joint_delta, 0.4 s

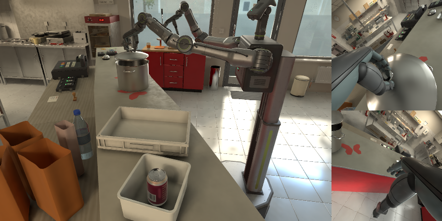R joints 65 58 87 55 -114 14, 689 -497 326, 0 0 -100, 100 0 0, 114, tips 18 -13 147, 25 124 148, 5 125 149, -15 125 145, -33 123 122. L joints 97 5 29 14 -79 16, 909 -19 279, 6 -8 -100, -99 14 -7, 29, tips 18 -31 148, 28 -78 149, 7 -78 149, -12 -51 67, -26 -50 60. Torso joints 872. Camera 445 1491 607, 12 -88 -46, -99 -14 0

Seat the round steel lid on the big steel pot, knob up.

R499501501502500501500 L438487590480474505486t502474492i498512496m499513495r500500500l500500500
